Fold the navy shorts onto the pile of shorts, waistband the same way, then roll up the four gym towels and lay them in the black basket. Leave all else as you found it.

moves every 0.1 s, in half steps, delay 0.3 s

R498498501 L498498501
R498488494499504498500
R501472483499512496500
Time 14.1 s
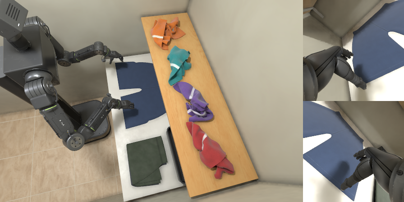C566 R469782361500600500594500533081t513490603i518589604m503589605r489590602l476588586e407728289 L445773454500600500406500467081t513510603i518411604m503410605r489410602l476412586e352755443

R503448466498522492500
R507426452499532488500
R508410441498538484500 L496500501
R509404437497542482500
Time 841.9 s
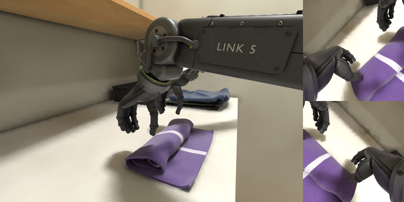C513 R513536372500600490406503534038t512514604i517565606m504565605r489566602l476567592e608490390 L494536338508600505579497439038t512486604i517435605m504435606r490434602l477433592e563496269

R500502500497500493500i500499500r500499500 L500502500496500495500m500501500r500501500l500501500
R500508500495498487500t500501500 L499508502491502489500t500499500
R498518499493498478500 L496518502486502481500
R498528499492498476500 L496528502485502480500
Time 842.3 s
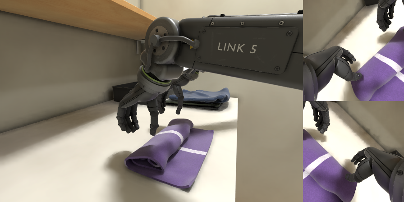C513 R513536372500600490406503534038t512514604i517565606m504565605r489566602l476567592e608490390 L495536338508600505579497439038t512486604i517435605m504435606r490434602l477433592e563497269

R499536502493498478500 L496534502486502481500
R500538500496498485500 L499538502489502488500
R502538501 L502538501
R503538499499500497500 L503538499
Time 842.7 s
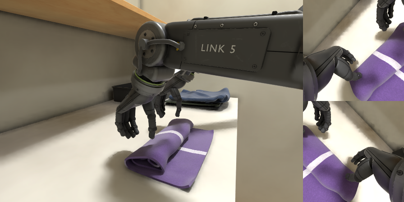C513 R513539371511598486407515532037t512515604i517564606m504565605r489565602l476567592e604488389 L494540338517598498578485439037t513486605i517435605m504436606r490435602l477434592e560495272

R504536501 L503536499
R504532501 L503532499
R503526499 L503526499
R503520499 L503520499
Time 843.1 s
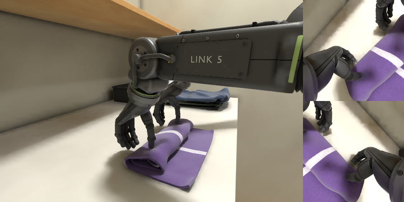C513 R513546371516597485407520531037t512515604i517564606m504565605r489565602l476567592e601486386 L494546338522597494577479439037t513486605i517435605m504436606r490435602l477434592e558493276

R503514499
hold
Lt500501500
hold
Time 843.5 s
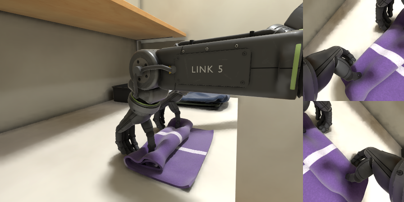C513 R513549371516597485407520531038t512514604i517564606m504565605r489565602l476567592e600486384 L494550338521597494577479439037t513485604i517435605m504436606r490435602l477434592e558493277

Rt501501501
L503504499
Rt501505500i500494500m500495500r500495500l501496500 Lt500496500i500505500m500506499r500505500l500504500
Rt500505500
Rt500505500i500494500m500495500r500494500l500496500 Lt500496500i500505500m500505500r500505500l500504500
Rt500505500i500494500m499495500r500494500l500496500 Lt500496500i500504500m500504500r500505500l500504500
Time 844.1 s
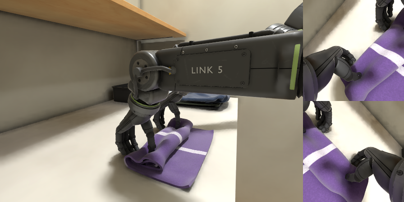C513 R513550371517597485407521531038t512514605i517564606m504565605r489565602l476567592e600486384 L494550338521597494577479439037t513485604i517436605m504436606r490435602l477434592e558493278

Rt501505500i500494500m499495500r500494500l500496500 Lt500496500i500504500m500504500r500505500l500504500
Rt501506500i500494500m500495500r500494500l500496500 Lt500496500i500504500m500505500r500505500l500505500
Ri500494500m500495500r500494500l500495500 Lt500495500i500504500m500504500r500505500l500505500
Rt501502500i500494500m500495500r500494500l500495500 Lt500494500i500504500m500504500r500505500l500505500
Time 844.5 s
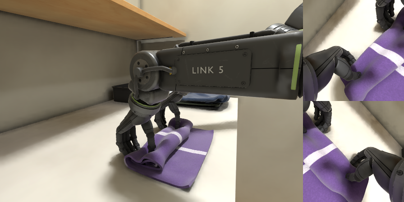C513 R513550371517597485407521531029t512515605i517556606m503558605r489557602l477561592e600486384 L494550338521597494577479439028t513484604i517442605m504443605r490442602l477440592e558493278

Ri500493500m500495500r500494500l500494500 Lt500494500i500505500m500505500r500505500l500505500
R502508501i500493500m500495500r500494500l500494500 Lt500498500i500505500r500505500l500506500
Ri500493499m500494500r500494500l500494500 Li500505500m500505500r500505500l500506500
Ri500492498m500494500r500494499l500494500 Li500505500m500505500r500505500l500506500
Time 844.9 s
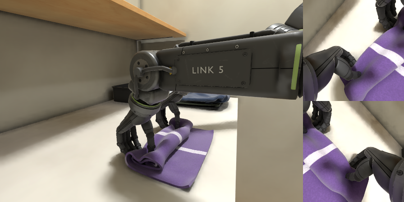C513 R513550371517597485407521531022t512515605i517549606m503552605r489550603l477555592e600486384 L494550338522597494577479439022t513483605i517447605m504448605r490448602l477446592e558493278

Rm500494500r500494499l500494500 Li500506500m500505500r500505500l500506500
Rm500494500r500495500l500494500 Li500506500m500506500r500505500l500506500
Rm500494499l501494500 Li500507499m500506499r500505500l500506500
Rt501515498i499495498m500497498l501495499 Li500508498m500507499r500506500
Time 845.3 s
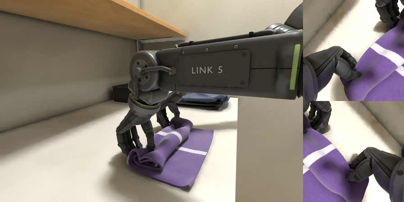C513 R513550371517597485407521531017t513514605i518541605m503545606r489543602l476548592e600485384 L494550338522597494577479439019t513484605i517452606m504453606r490454602l476453592e558493278

Rt502533491i498486494m501493496 Lt501486498m500504498
Rt505546480i497479488m501490494 Lt502468491i499514494m500507496
Rt505545476i497479486m501489493 Lt505455480i498522489m501512493
Rt505544476m501488493 Lt505454475i498524486m501513492
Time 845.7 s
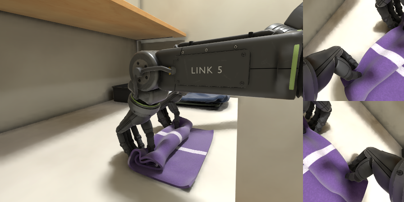C513 R513550371517597485407521531011t513516605i517539604m503540605r489539603l477541592e600485384 L494550338521597494577479439015t513485605i518457606m504458606r489460603l476459592e558493278

Rt505544476 Lt505457476m502513492
Ri496478486 L501506498t505457475i497525485m502514492
Rm501488493
R504504501501500506500t505543476 L503502499504498505500t505457475
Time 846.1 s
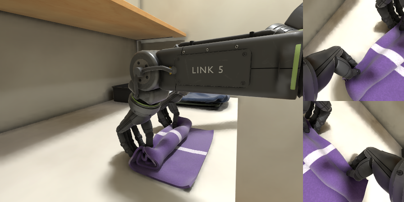C513 R513550371516597485407521531004t514522604i518539604m504539604r489539603l477540591e600486384 L494550338521598494577479439004t514476604i517459605m503459605r489461603l476460592e558493278

R506498499504502512500 L504496498508498510500m502514492
R507492497509502523500t505543476 L507490497514498519500
R509486497512504532500 L508484496521498526500t505456475
R512482496512504539500 L511480495526496532500
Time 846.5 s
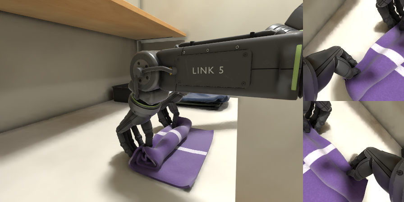C513 R513550371515598485407519531003t514523604i518539605m504538605r489539603l477540591e600486384 L494550338520598495577481439004t514476604i518459605m503460606r489461603l476460592e558493278

R512478496512504542500t505543476 L512476493527496535500
R513474495514504543500 L513474492527496538500
R514472493514504543500 L514472493527496538500
R516472494516504545500e558530501 L516472491529496536500
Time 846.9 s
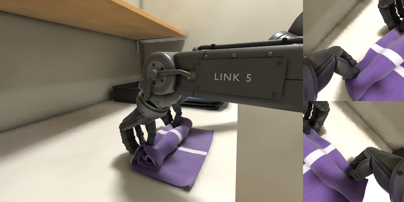C513 R513548371499600491406502534003t514524604i518540605m504539605r489539603l477540591e607491386 L494548338507600506579498439003t514474604i518458605m503459606r489461603l476460592e564497272

R519472494516504545500 L517470490529496536500
R520474492516504545500 L518472491529496536500
R521474490514504543500 L520474489527496538500
R522476489514504543500 L522478489527496538500
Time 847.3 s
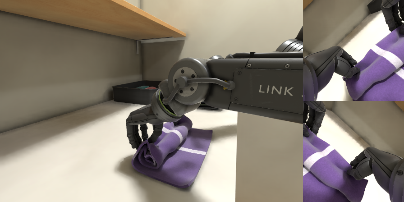C513 R514543371476597500409477535003t514525604i518541605m504539606r489539603l477540591e617496387 L496544337487597520579522442003t515473604i518457606m503459607r489461603l476460592e573501265

R524478490514504543500 L523478487527496538500
R528484487514504543500 L528482487529496536500
R530488484514504543500e547518467 L530488484529496536500
R534496482514504541500e541514472 L536496483525496534500
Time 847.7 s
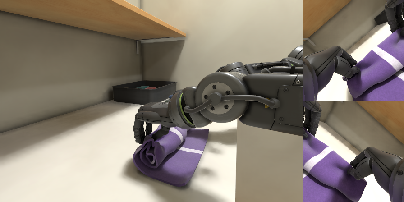C513 R517539370454589508418455534002t514526604i518542605m504540606r489539603l477540591e626501384 L498540336468589534573546449002t515473604i518457606m503458607r489461603l476460592e583503260

R536502479511504537500m502486491 L538502480523496530500
R539506478510502528500 L540506481518496524500
R539508478507502522500 L540508481512498518500
R538510480 L540512481508498510500
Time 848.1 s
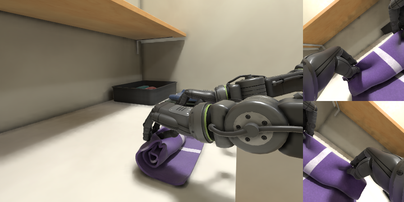C513 R521538368436576516431435531002t514527604i519543606m503540606r489539603l477540591e634504379 L502538333452575545563565459002t515472604i519456606m503458607r489461603l476460592e592505258

R537512481502500508500 L537514481
R535514480501500503500 L535514480502500501500
R536514483498500499500 L534514482498500499500
R534514482499500494500 L534514482496500495500
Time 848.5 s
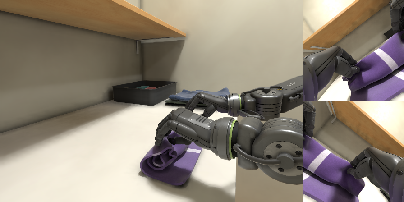C513 R526539364429567519439427529002t514527604i519543606m502540606r489539603l477540591e638505377 L508539330445567549558573464002t515472604i519456606m503458607r489461603l476460592e600505256

R533516484497498491500 L536514483495500494500
R530516484495498489500 L532516485494502491500
R526518486495498487500 L528516487492502490500
R520516489496498488500 L521516490492502490500
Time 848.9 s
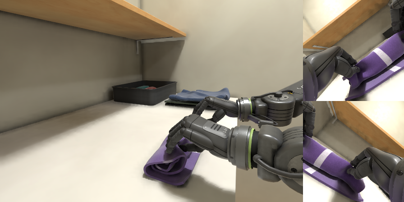C513 R531541361429568519438427529002t514527604i519543606m502540606r489539603l477540591e642506377 L513542327446568549558573464002t515472604i519456606m503458607r489461603l476460592e604504254

R514514493496500488500 L514514493492500490500
R509508497 L508510496
L506506499498500496500
hold
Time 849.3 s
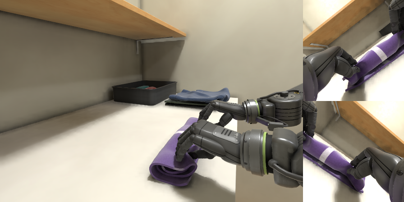C513 R535544359434573517433432530002t514527604i518543606m502540606r489539603l477540591e646506375 L517545325450573546562568460002t515472604i519456606m503458607r489461603l476460592e607504252

hold
hold
R507502497495498487500t504538479i496475486m502487492l499501501 L507502497490502486500t504461477i496526485m502515491r500500499
R512502496490498472500t502526488i498488494m501498496r499508501l498507502 L512502493481504475500t501473488i498513494m501503496r499493500l497493501
R517500492486496459500t499502499i499509500m500515500r499518502l498517502 L517500492475504466500t498498498i499492499m500487498r499484501l498482501
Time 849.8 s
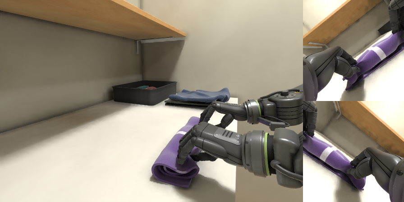C513 R536545359436575516431434531002t514527604i518543606m502540606r489539603l477540591e646506375 L518545325451575545563566459002t515472604i519456606m503458607r489461603l476460592e608503251

R516496491484496455500t498487501i500521500m500521500r499526501l500523500 L518496491471504464500t497514500i499481500m500482498r499477500l500476500
R513494492483494454500t498484501i499521499m501522499r500516499l501517499 L513496495471504461500t497517500i498481499m501480498r501481499l502483499
R507494493483494454500t499484501i499518498m501516498r502507498l502511498 L508496498471504461500t498517500i498483497m501484498l502491499
R502496497484494453500t500494500i499506499m500506499r501504498l501506499 L503496499471504461500t500507500i499493498m501492499r501495499l502495499
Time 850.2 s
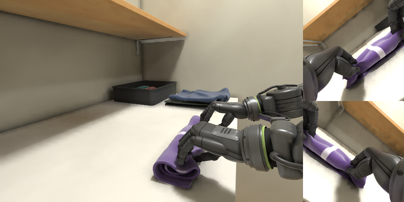C513 R538546358445582512424444533005t514528604i519545606m503545606r488546604l475547593e648506374 L519546324460583540569556454006t515471604i519453607m503453607r488455603l474453593e607503249

R502498497484494453500t500499500m500500501 L502496501471504461500t500501500i500499500m500498500
R500496500484494453500i500498501m500498501e446490526 L500496500471504461500i501502501m500501501
R498494499484494455500t500501500 L501494503471504461500t500498500
R497490501488496465500 L499490502477504470500i500502501m500502501
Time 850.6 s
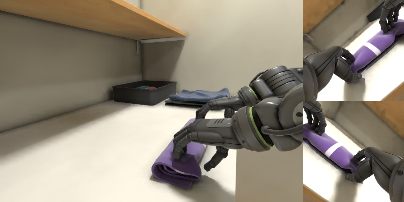C513 R540546357467594503412468535042t512512605i517567605m504567605r489563602l477566592e645506377 L521546323480594526577532445043t512488604i517433604m504433604r489436602l476435592e603503249

R497486501491496474500 L498484503483504479500
R496476502492498483500i500499500m500499499 L496476502488502485500i500502500
R493470503495498487500 L494470505491502489500
R487464508 L487464508m499501500
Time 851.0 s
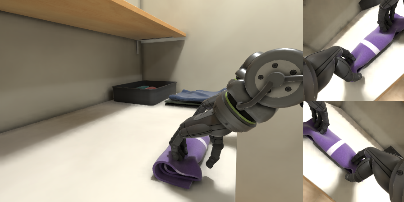C513 R540545357490599494406493534040t513513605i517565605m503566606r489565602l477567592e637504380 L522546323500599511580507440041t512487604i518434605m504433605r489435602l477433592e593503251

R483464510 L483464510i500499500
R486472510m500500501 L486474507
L492484504
Lm501500500
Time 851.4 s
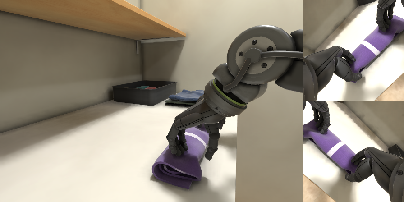C513 R539541357499600490406502533039t513513605i517565606m503565605r489565602l477567592e632503381 L521542323507600505579498439038t512487604i518436605m504435605r489435602l477433592e588503253

hold
hold
hold
R501498503t500495500i500506500m500506500r500506500l500505500 L499496502t500506501i500494500m500494500r500494500l500494500
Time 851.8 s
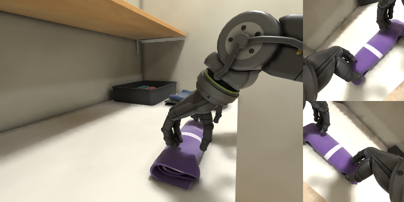C513 R537538358500600490406503533039t513513605i517565606m503565606r489565602l477567592e630503382 L519538324508600505579497439039t512486604i518435605m503435605r489435602l477433592e585503254

R498494506t500490500i500511500m500511500r500511500l500510499 L494494501t500511501i500489500m500488500r500488500l500492500
R496492509t500485500i500516500m500516500r500515500l500513497 L490492500t500516500i500484500m500484500r500485500l500489498
R492490512t500483500i500515500m500517500r500516500l500513495 L487492501t500517499i500484500m500483500r500485500l500489496
R491492513t500485498i500511499m500514499r500514500l500510495 L484492502t500514498i500489499m500486499r500488500l500488494
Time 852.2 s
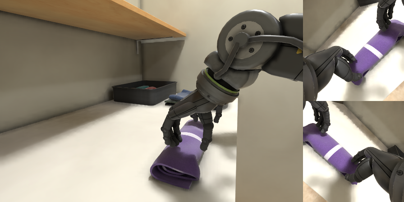C513 R537538358500600490406503533044t513511605i517568606m503568606r489568602l476570592e630503382 L518538324508600505579497439045t512489605i518432605m504432606r489432602l477429592e585503254

R488494514t500491498i500508498m500509499l500507497 L485494504498500499500i500493499
R488496511499500497500e481490514 L485496504r500495500
R487498508l500501500e478488519 L486496507499500497500m500499500
R490498508499500497500l500501500e478486521 L490498508499500497500i500499500
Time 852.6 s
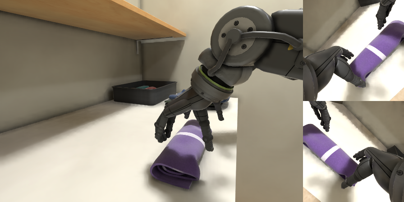C513 R536537360500600490406503533081t512491604i517585606m503587605r489588602l476586587e629502383 L516537325508600505579497439081t512508604i518414605m504412605r489414602l477416588e583503255

R494500505e482488519 L493498507
R497498505e488492514 Ll499498499
Re493496507
hold
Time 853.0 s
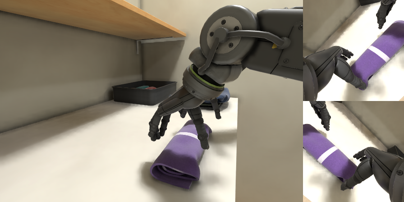C513 R533537361501599490406504533081t512490603i517586605m503590605r489589602l476588586e626501385 L514537326509599504579495439081t512510603i518411604m504410605r489410602l477414587e581502257

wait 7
R499506502 L498506499
R497514505499500497500 L497514498498500499500
R494526508 L494526498
R493534510499500497500 L496536499497500498500
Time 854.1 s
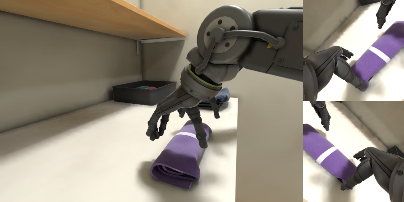C513 R533536362501599490406505533081t512489603i517586605m503590605r489589602l476588586e625500387 L513537326510599504579495439081t512510603i518411604m504410605r489410602l476412586e580502257

R496540507 L497542501
R499542504 L500544500
R502542501 L501540498
R502538501 L503536499
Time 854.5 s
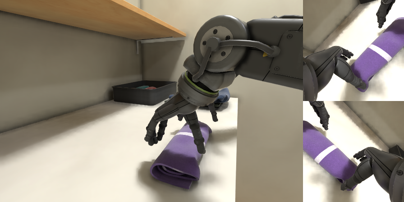C513 R532540363503599490406506533081t512489603i517587605m503590605r489589602l476588586e624499387 L512540326510599503579494439081t512510603i518411604m504410605r489410602l476412586e580502258

R502530501 L503528499
R502522501 L502520501
L502512501
hold
